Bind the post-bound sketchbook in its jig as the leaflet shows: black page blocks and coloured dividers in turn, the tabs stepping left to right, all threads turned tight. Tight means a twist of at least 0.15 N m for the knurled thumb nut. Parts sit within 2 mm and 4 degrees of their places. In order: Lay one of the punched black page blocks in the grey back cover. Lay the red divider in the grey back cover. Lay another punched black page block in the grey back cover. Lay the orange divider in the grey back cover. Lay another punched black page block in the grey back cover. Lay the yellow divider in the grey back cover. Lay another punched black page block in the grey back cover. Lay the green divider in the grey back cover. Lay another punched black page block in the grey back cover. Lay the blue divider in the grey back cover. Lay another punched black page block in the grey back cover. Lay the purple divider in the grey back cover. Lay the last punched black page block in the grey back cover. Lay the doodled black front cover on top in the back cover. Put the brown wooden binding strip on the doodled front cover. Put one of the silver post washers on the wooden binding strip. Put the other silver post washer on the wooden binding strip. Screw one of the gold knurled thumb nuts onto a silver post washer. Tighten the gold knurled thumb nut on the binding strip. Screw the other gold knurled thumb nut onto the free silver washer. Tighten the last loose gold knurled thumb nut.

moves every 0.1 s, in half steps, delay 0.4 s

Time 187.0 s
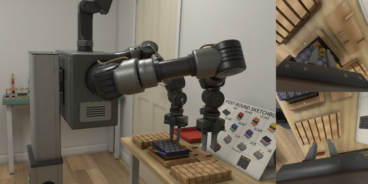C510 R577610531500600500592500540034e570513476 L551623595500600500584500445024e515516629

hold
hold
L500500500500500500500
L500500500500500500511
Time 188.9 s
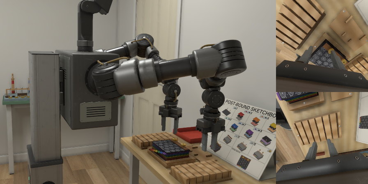C510 R577610531500600501592500540034e570513476 L543614605501600500581499441067e508506640

L443472571498466501500
L457480554500474500500
L471488533501482502500
L487494515
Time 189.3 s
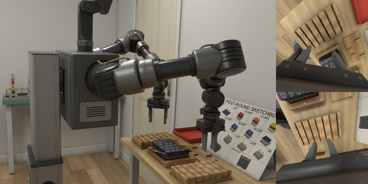C510 R577610531500600501592500540034e570513476 L529607622501600500595499467069e494502659

hold
hold
hold
hold
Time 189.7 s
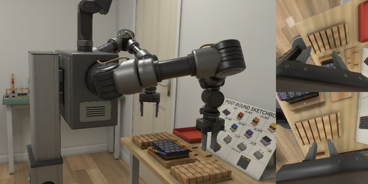C510 R576610531500600500592500540034e570513476 L519603633501600499599499487069e482500671

hold
hold
hold
hold
